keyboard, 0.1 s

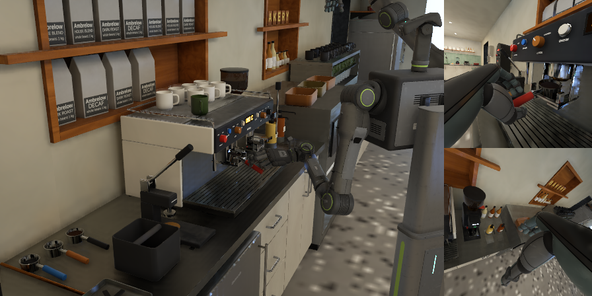R 584 10 2366, 0 100 0, -32 0 95, 114, tips 18 -13 147, 25 124 148, 5 125 149, -15 125 145, -33 123 122. L 152 693 1882, -80 56 19, 53 52 67, 36, tips 18 -29 147, 28 -82 149, 8 -85 148, -12 -48 72, -26 -47 65. Camera 892, 0 31 95, 100 0 0

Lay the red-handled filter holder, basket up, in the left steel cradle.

L> d4 f3 s3 z5
